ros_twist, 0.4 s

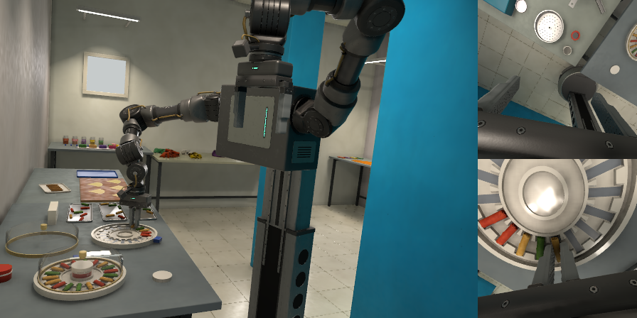R 351 -370 35, 0 0 -100, 63 -78 0, 10. L 488 404 486, 0 0 -100, 0 -100 0, 110. Base. Camera 1010 930 509, -67 -73 -13, -75 66 9

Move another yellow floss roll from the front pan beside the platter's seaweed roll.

right_twist: {linear: {x: 0.002, y: -0.001, z: -0.016}, angular: {x: 0.00, y: 0.00, z: 0.00}}
right_gripper: {position: 0.014}
left_twist: {linear: {x: 0.000, y: 0.000, z: 0.000}, angular: {x: 0.00, y: 0.00, z: 0.00}}
left_gripper: {position: 0.110}
cmd_vel: {linear: {x: 0.000, y: 0.000}, angular: {z: 0.000}}
